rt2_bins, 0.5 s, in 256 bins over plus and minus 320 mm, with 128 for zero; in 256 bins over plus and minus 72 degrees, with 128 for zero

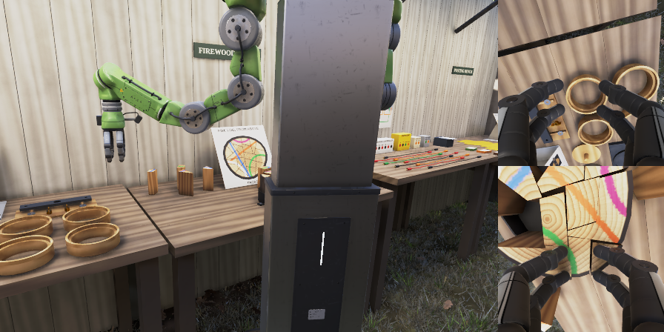R 454 -91 133, 0 1 -100, 99 16 1, 31, tips 19 -23 146, 18 23 146, -18 24 147, -18 -23 146. L 183 608 250, 0 0 -100, -98 -21 0, 43, tips 18 29 147, 18 -30 147, -18 -29 146, -18 30 146. Base. Camera -880 268 484, 96 -10 -25, -10 -100 2

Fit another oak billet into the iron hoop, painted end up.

0 129 125 141 128 128 125 187 128 128 128 128 128 128 128 128 128 128 128 128 134 125 123 128 128 124 164 128 128 128 128 128 128 128 128 128 128 128 128 128 128 128
